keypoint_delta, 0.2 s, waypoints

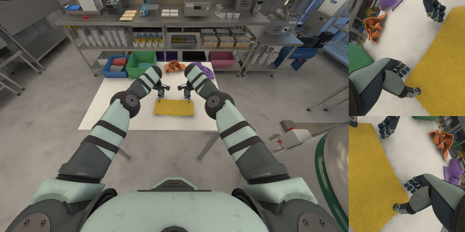R 87 572 514, 8 93 -36, -19 37 91, 50, tips 13 8 104, 18 70 105, 3 71 105, -11 71 102. L -90 577 528, -7 95 -31, -21 -32 -92, 50, tips 12 -8 105, 18 -70 105, 3 -71 105, -11 -71 102. Base. Head 0 56. Camera 1412, 0 83 56, 100 0 0

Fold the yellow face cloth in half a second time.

R501498501499501502498499502t500499500i500501500m501500500r500500499 L501498500498499497500501506t500501499i500499500m500500500r500500500 B500500500
